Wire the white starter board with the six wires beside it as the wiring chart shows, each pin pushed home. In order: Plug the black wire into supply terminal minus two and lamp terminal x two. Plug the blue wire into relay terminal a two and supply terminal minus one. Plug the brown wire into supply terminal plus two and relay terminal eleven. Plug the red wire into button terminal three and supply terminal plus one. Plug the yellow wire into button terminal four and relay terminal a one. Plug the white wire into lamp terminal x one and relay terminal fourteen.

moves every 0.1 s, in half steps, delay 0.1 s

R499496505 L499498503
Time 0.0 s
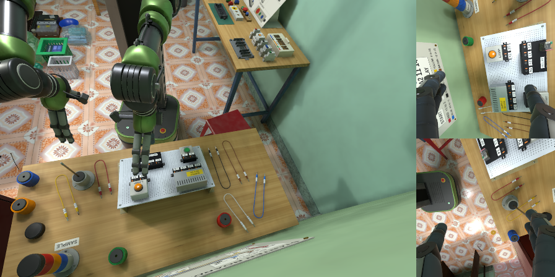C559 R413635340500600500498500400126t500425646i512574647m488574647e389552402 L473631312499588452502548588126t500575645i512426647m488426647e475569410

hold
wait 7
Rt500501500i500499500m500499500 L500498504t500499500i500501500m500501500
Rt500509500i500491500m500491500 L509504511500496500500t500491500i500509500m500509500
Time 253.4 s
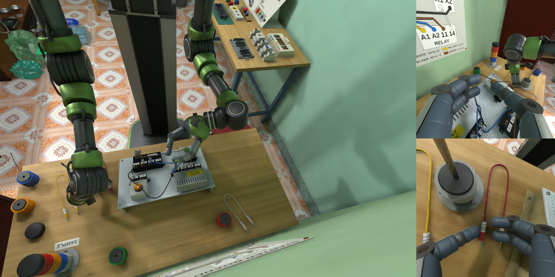C559 R420694303495592539576478561016t500483629i512516630m488516630e411611370 L491638315440535428423500564015t500517645i512485646m488484647e506618424

R500514500500498500500
R498514501500498500500
R500512500
R499510503
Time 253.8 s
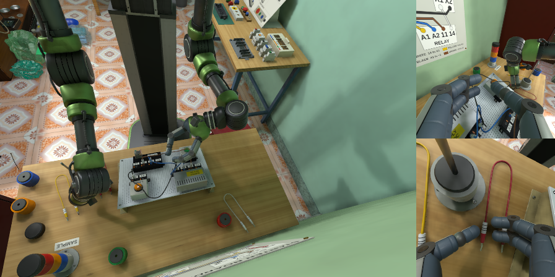C559 R421697303494592539575479562016t500483629i512516630m488516630e412611369 L491638315440535428423500564015t500517645i512485646m488484647e506618424

R499506503
R499504503
R499504503
R499506503t500499501
R499498503
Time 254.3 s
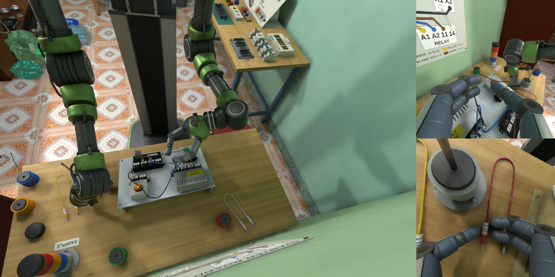C559 R420698303494592538575479562016t500484628i512516630m488516630e412611369 L491638315440535428423500564015t500517645i512485646m488484647e506618424

Rt500499502
hold
hold
Rt500499501
hold
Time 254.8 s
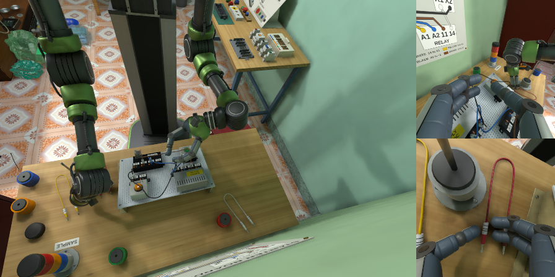C559 R421698303494592538575479562016t500483630i512516630m488516630e412611369 L491638315440535428423500564015t500517645i512485646m488484647e506618424

hold
R499502503t500498501
Rt500502500i500498500m500498500
Rt500505500i500495500m500496500
Rm500496500
Rt500505500i500495500m500496500
Rt500505500i500495500m500496500
Rt500505500i500495500m500496500
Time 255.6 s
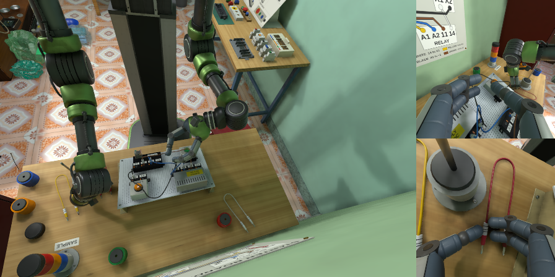C559 R420699303494592539575479562007t500488629i512512630m488512630e412611369 L491638315440535428423500564015t500517645i512485646m488484647e506618424

Rt500505500i500495500m500496500
Ri500495500m500495500
Rt500500499i500500499m500499500
Rt500502498i500500499m500498498
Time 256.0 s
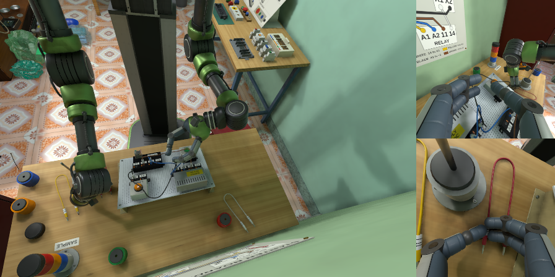C559 R421699303494592539575479562000t500493629i512506630m488509631e412611369 L491638315440535428423500564015t500517645i512485646m488484647e506618424

hold
R498494501t500503498i500499499m500497498
R498488501t500503499
R499478503
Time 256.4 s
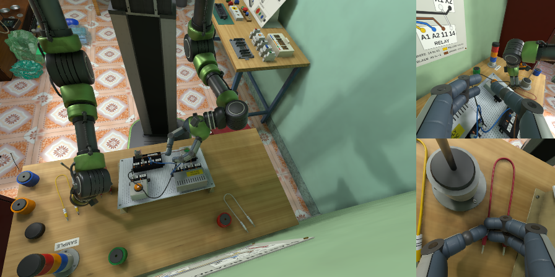C559 R421698303494592539575479562000t500494628i512506629m488510631e412611369 L491638315440535428423500564015t500517645i512485646m488484647e506618424

R499472503i500499500
R501468502
R500468500
R500476500
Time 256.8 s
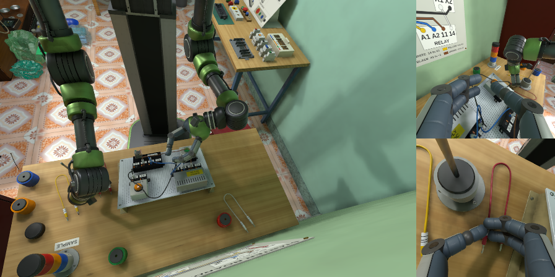C559 R420695303494592538575479562000t500494629i512506629m488510631e411612371 L491638315440535428423500564015t500517645i512485646m488484647e506618424

R499484503
R499494503
hold
hold
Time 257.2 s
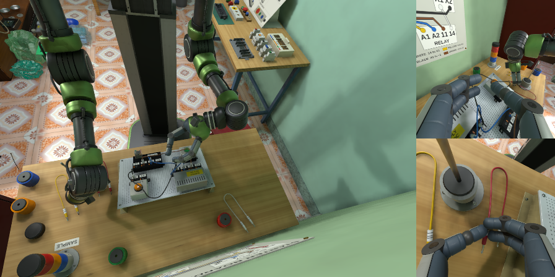C559 R421692303494592538575479562000t500494629i512505629m488510631e411612372 L491638315440535428423500564015t500517645i512485646m488484647e506618424

hold
hold
hold
hold
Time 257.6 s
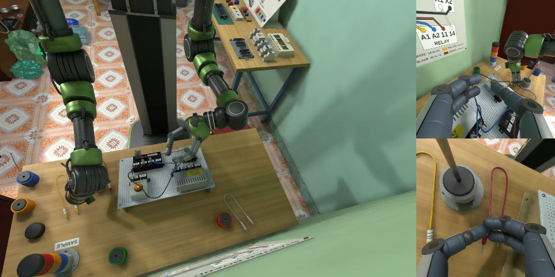C559 R421692303494592539575479562000t500494629i512505629m488510631e411612371 L491638315440535428423500564015t500517645i512485646m488484647e506618424

hold
hold
R500482500499502498500
R503462498498506497500
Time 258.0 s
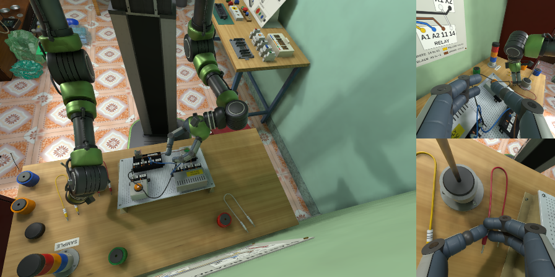C559 R421692303494592539575479562000t500494629i512505629m488510631e411612371 L491638315440535428423500564015t500517645i512485646m488484647e506618424

R509428495496514493500
R512402493495520487500
R509388495492528479500
R502392499493532472500
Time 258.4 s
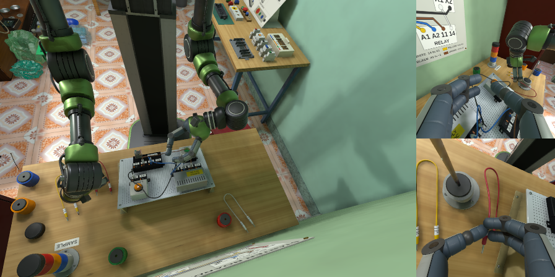C559 R422682302500593537578477558000t500494629i512505629m488510631e410613373 L491638315440535428423500564015t500517645i512485646m488484647e506618424

R493406504493532467500
R488418507491532464500
R484426512489530462500
R482430513488530460500
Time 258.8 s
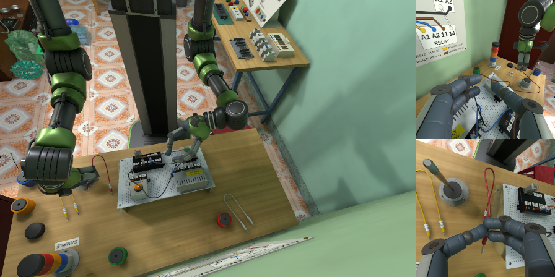C559 R422666302522593530583466545000t500494629i512505629m488510631e406614377 L491638315440535428423500564015t500517645i512485646m488484647e506618424

R482432513488530460500
R483432510487530461500
R487428510488530463500
R491424508488530463500
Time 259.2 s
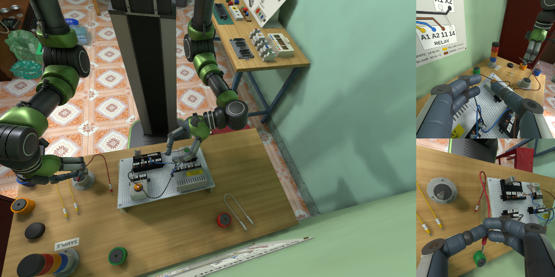C559 R420655303546587517580451534000t500494629i512505629m488510631e402616384 L491638315440535428423500564015t500517645i512485646m488484647e506618424

R497420506489530462500
R502418503489532462500
R507416500491532461500
R511416498494532462500
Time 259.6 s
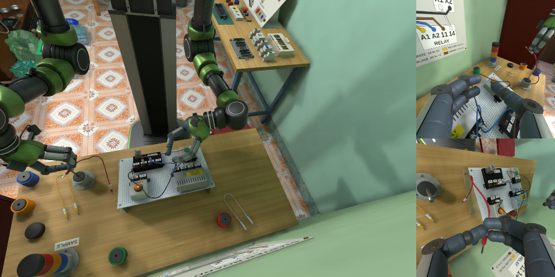C559 R420642304565576501573437524000t500494629i512505629m488510631e399617388 L491638315440535428423500564015t500517645i512485646m488484647e506618424

R514416496494532462500
R518416494496532461500
R520416495497532460500
R520418495498532462500
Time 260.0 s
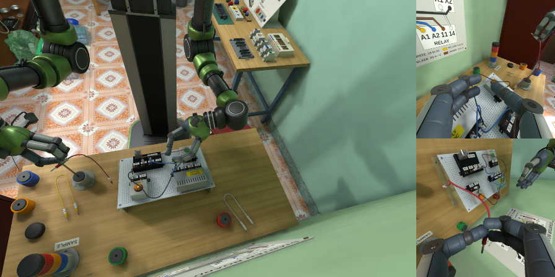C559 R422628302579560485562423514000t500494629i512505629m488510631e398618391 L491638315440535428423500564015t500517645i512485646m488484647e506618424

R523418496500530461500
R525418495502530460500
R527418496505530460500
R534420494509530460500
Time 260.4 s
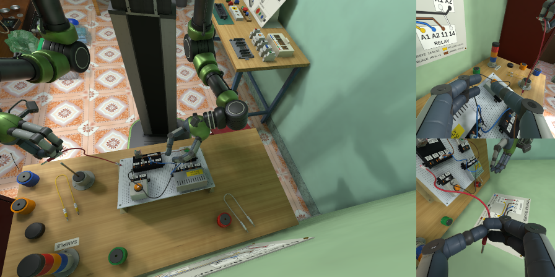C559 R426614301586542470545411505000t500494629i512505629m488510631e398618392 L491638315440535428423500564015t500517645i512485646m488484647e506618424

R542424489514528460500
R551426484519528461500
R561434478524526465500
R571442475528524468500
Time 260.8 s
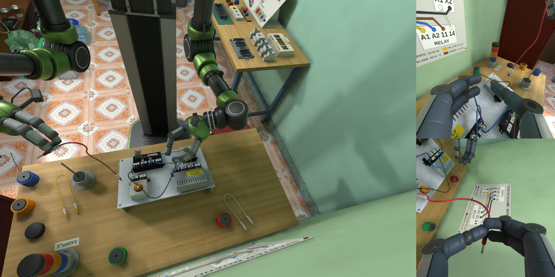C559 R432601298587524457524403493000t500494629i512505629m488510631e398618392 L491638315440535428423500564015t500517645i512485646m488484647e506618424

R580454470531522470500
R581466469532520472500
R576474472530516476500
R568482477526514478500
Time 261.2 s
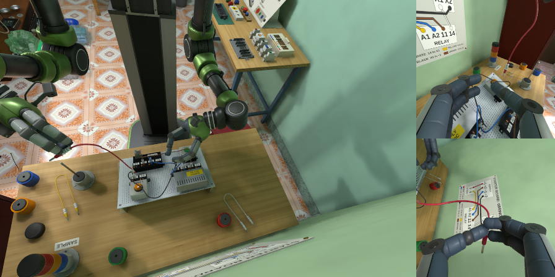C559 R445592293584517449505403475000t500494629i512505629m488510631e400617386 L491638315440535428423500564015t500517645i512485646m488484647e506618424

R556486481522512482500
R546490487519510484500
R533494490513506490500
R522496494509504492500
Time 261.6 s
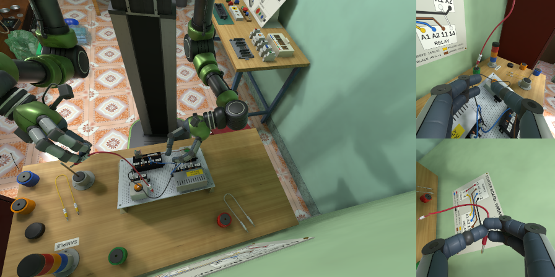C559 R455590289582515445492408462000t500494629i512505629m488510631e402616382 L491638315440535428423500564015t500517645i512485646m488484647e506618424

R512496497
hold
hold
hold
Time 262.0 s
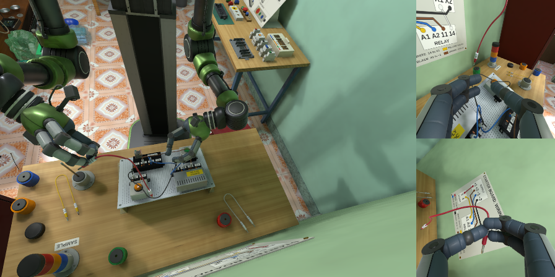C559 R458589288582515444488410458000t500494629i512505629m488510631e403616381 L491638315440535428423500564015t500517645i512485646m488484647e506618424

hold
hold
hold
hold
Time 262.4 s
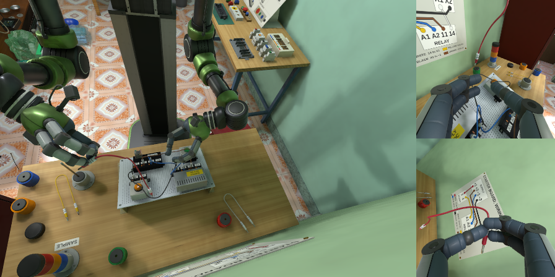C559 R458589288582515444488410458000t500494629i512505629m488510631e403616381 L491638315440535428423500564015t500517645i512485646m488484647e506618424

hold
hold
hold
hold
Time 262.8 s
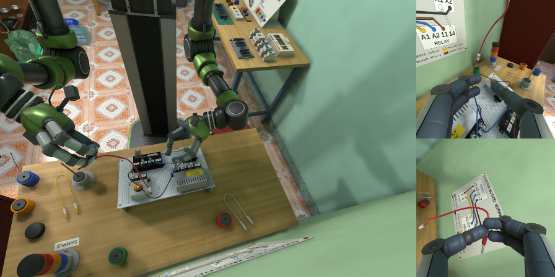C559 R458589288582515444488410458000t500494629i512505629m488510631e403616381 L491638315440535428423500564015t500517645i512485646m488484647e506618424

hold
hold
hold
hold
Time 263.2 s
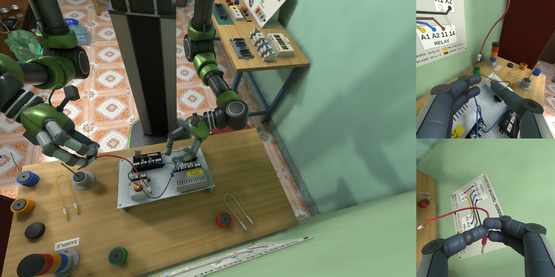C559 R458589288582515444488410458000t500494629i512505629m488510631e403616381 L491638315440535428423500564015t500517645i512485646m488484647e506618424

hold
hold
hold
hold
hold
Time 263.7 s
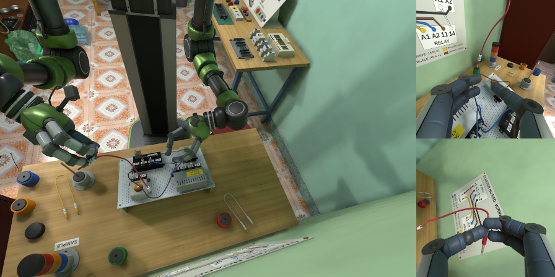C559 R458589288582515444488410458000t500494629i512505629m488510631e403616381 L491638315440535428423500564015t500517645i512485646m488484647e506618424

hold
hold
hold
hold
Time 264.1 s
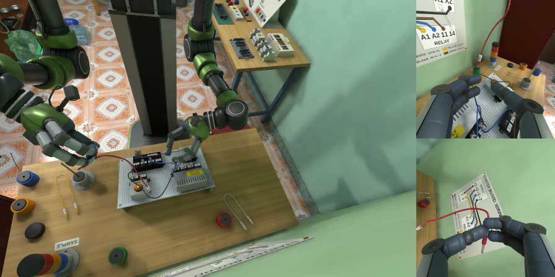C559 R458589288582515444488410458000t500494629i512505629m488510631e403616381 L491638315440535428423500564015t500517645i512485646m488484647e506618424

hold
L495498499503494501500
L493500495506488503500
L484500488512476505500
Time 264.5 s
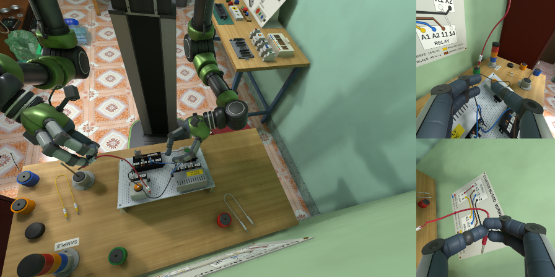C559 R458589288582515444488410458000t500494629i512505629m488510631e403616381 L491638315440535428423499564015t500517645i512485646m488484647e506618424

L478502483516468507500
L472502479518462508500
L471502478521460508500
L471502478521458508500
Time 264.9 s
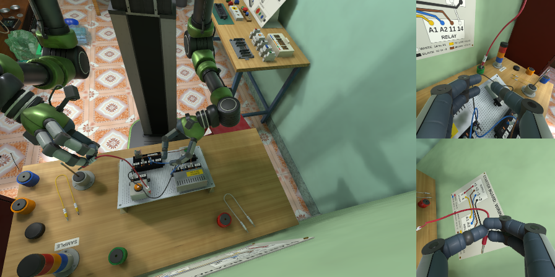C559 R458589288582515444488410458000t500494629i512505629m488510631e403616381 L488639312451539422414492551015t500517645i512485646m488484647e506618429

L473502477522458510500
L473504477520458511500
L473502477519458510500
L473502477519458510500
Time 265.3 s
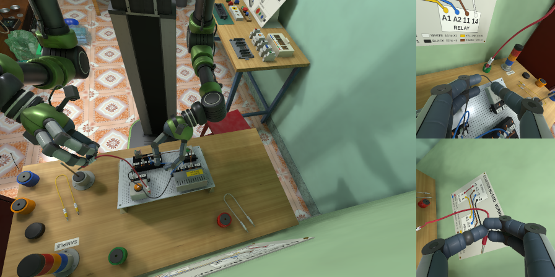C559 R458589288582515444488410458000t500494629i512505629m488510631e403616381 L484640308468548418405482527015t500517645i512485646m488484647e507617434

L473502477521458508500
L473502469518462508500
L473502462516466507500
L476502454511476507500
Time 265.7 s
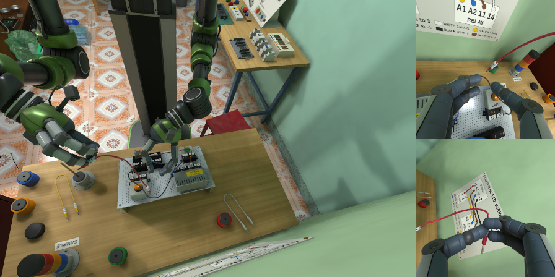C559 R458589288582515444488410458000t500494629i512505629m488510631e403616381 L480641303485557419403476502015t500517645i512485646m488484647e511617434

L480502449507484505500
L485502455
L491502468
L494500482
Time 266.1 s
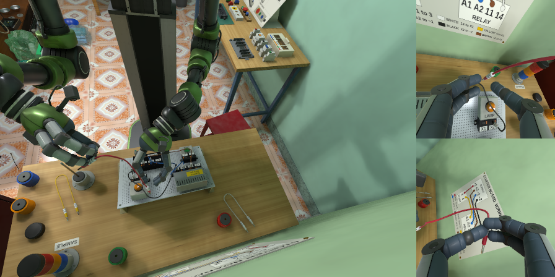C559 R458589288582515444488410458000t500494629i512505629m488510631e403616381 L476641295492561421404474489015t500517645i512485646m488484647e512618427

L499500494
hold
hold
hold
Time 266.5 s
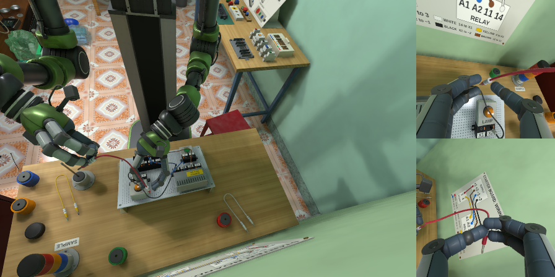C559 R458589288582515444488410458000t500494629i512505629m488510631e403616381 L476642293492561421404474489015t500517645i512485646m488484647e511618424

L497500499
L496500498
L496500498
L496500498
hold
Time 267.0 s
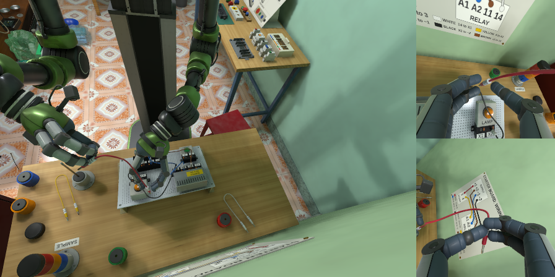C559 R458589288582515444488410458000t500494629i512505629m488510631e403616381 L475642292492561421404474489015t500517645i512485646m488484647e511618423

hold
hold
Lt500496500i500505500m500506500
hold
Lt500496500m500506500
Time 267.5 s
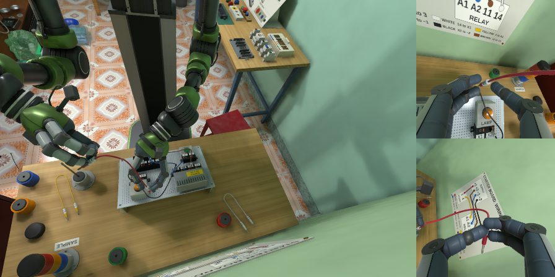C559 R458589288582515444488410458000t500494629i512505629m488510631e403616381 L475642292492561421404474489014t500516645i512485646m488485647e511618423

Lt500496500i500505500m500506499
Lt500496500i500505500m500506500
Lt500496500i500505500m500505500
Lt500499500i500501500m500501500
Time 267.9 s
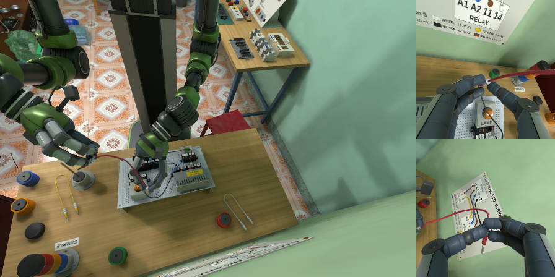C559 R458589288582515444488410458000t500494629i512505629m488510631e403616381 L475642292492561421404474489003t500511645i512491647m488492647e511618423

Lt500493497i500506497m500504497
Lt500487493i500511494m500509495
Lt500483490i500515492m500512493
Lt500485492m500509495
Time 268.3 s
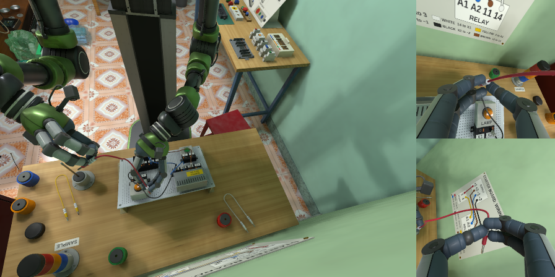C559 R458589288582515444488410458000t500494629i512505629m488510631e403616381 L475642292492561421404474489000t500508644i512491647m488497645e511618423

Li500517492m500508496
Lt500488495
hold
hold
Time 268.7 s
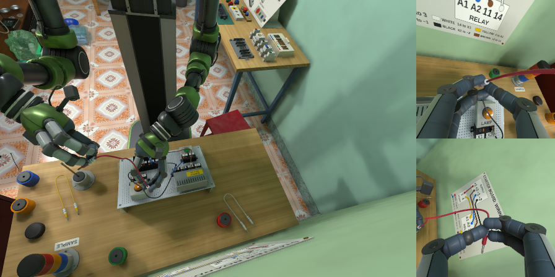C559 R458589288582515444488410458000t500494629i512505629m488510631e403616381 L475642292492561421404474489000t500506643i512491647m488500643e511618423

R508504502502500499500 L508494507504500502500
R515510503505502497500 L520488514510500508500
R531520501511502496500 L538476529518500515500
R543530503517502493500 L555464542526502522500
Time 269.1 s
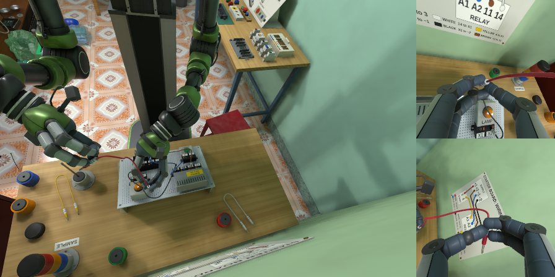C559 R459590288582515444487411457000t500494629i512505629m488510631e403616381 L476641293491562422404473489000t500507643i512491647m488500643e511618423

R559540502523502491500 L566454554533502525500
R570550505526502489500 L573446562537504527500
R577556509528504488500 L574442563539504528500
R578558515531504489500 L576438562540504530500
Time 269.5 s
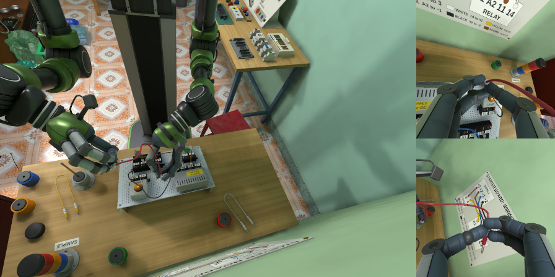C559 R467596287582517445482417448000t500494629i512505629m488510631e404616382 L486635300482573434409463484000t500507643i512491647m488500643e510618425

R578558519532504488500 L573436557540504530500i500518491
R577558525532504488500 L570434552540504530500
R576558527532504488500 L566432545539506528500
R576558532532504488500 L561430536540506530500
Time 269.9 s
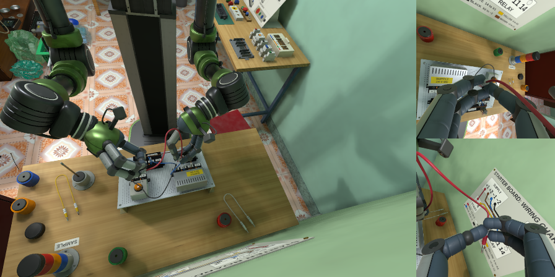C559 R480606290582521446476429434000t500494629i512505629m488510631e407616383 L498625310467581452415452477000t500507644i512491647m488500643e509619419

R575558533532504488500 L553430527540506530500
R574558536534504487500 L545430518540508530500
R574558536532504488500 L537430508539508528500
R574556536532504488500 L531428501539508528500
